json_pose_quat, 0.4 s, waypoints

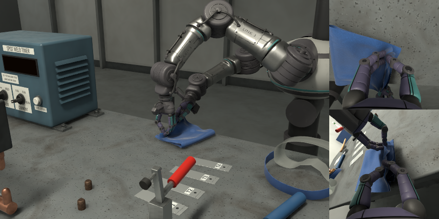R 310 274 893, -12 91 -40, 83 -12 -54, 0, tips 0 1 95, 8 2 98, -8 11 96. L 309 355 881, 0 0 -100, 100 -1 0, 0, tips 0 8 96, 8 -2 97, -8 -1 96. Camera -191 1132 1272, 51 -79 -33, -84 -54 -2
{"right": {"position": [0.310, 0.274, 0.893], "rotation": [0.505, -0.718, -0.427, -0.216], "gripper": 0.000, "thumb": [0.000, 0.001, 0.095], "index": [0.008, 0.002, 0.098], "middle": [-0.008, 0.011, 0.096]}, "left": {"position": [0.309, 0.355, 0.881], "rotation": [0.000, -0.709, -0.705, 0.001], "gripper": 0.000, "thumb": [0.000, 0.008, 0.096], "index": [0.008, -0.002, 0.097], "middle": [-0.008, -0.001, 0.096]}}

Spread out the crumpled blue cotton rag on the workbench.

{"right": {"position": [0.307, 0.273, 0.890], "thumb": [0.000, 0.006, 0.092], "index": [0.008, -0.006, 0.094], "middle": [-0.008, 0.009, 0.094]}, "left": {"position": [0.305, 0.355, 0.876], "rotation": [0.001, -0.709, -0.705, 0.001], "thumb": [0.000, -0.006, 0.088], "index": [0.008, 0.009, 0.091], "middle": [-0.008, 0.009, 0.091]}}
